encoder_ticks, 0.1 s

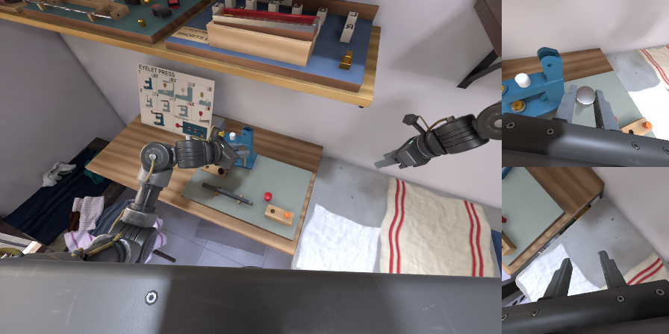R joints 65 68 -73 102 -64 -6 -102, 515 -427 1055, 28 24 -93, 65 -76 0, 44. L joints 20 9 -14 108 -68 -46 -132, 546 45 1049, 53 -62 -57, -76 -65 -1, 27. Torso joints 917. Base. Head 2 57. Camera 120 2 1600, 54 2 -84, 3 -100 0
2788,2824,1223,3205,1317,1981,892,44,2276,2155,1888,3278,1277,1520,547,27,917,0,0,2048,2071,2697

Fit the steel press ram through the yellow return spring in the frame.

2788,2825,1223,3205,1317,1981,891,43,2340,2180,1913,3244,1260,1516,604,0,917,0,0,2048,2072,2696
